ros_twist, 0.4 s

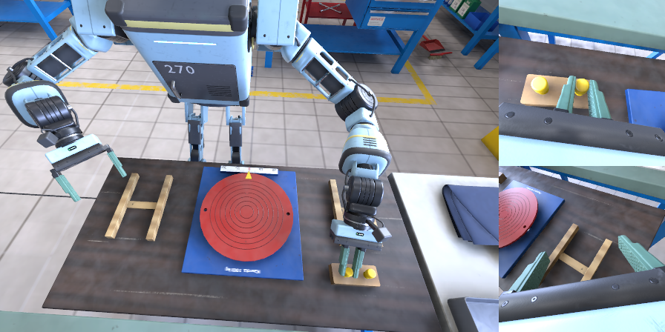R 499 -196 153, 57 51 -65, 66 -75 0, 110. L 650 465 58, 76 -8 -64, -11 -99 0, 20. Base. Camera 773 209 670, -57 -2 -82, -6 100 2

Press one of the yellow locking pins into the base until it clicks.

right_twist: {linear: {x: 0.000, y: 0.000, z: 0.000}, angular: {x: 0.00, y: 0.00, z: 0.00}}
right_gripper: {position: 0.110}
left_twist: {linear: {x: -0.027, y: -0.080, z: 0.098}, angular: {x: 0.00, y: 0.00, z: -0.17}}
left_gripper: {position: 0.000}
cmd_vel: {linear: {x: 0.000, y: 0.000}, angular: {z: 0.000}}
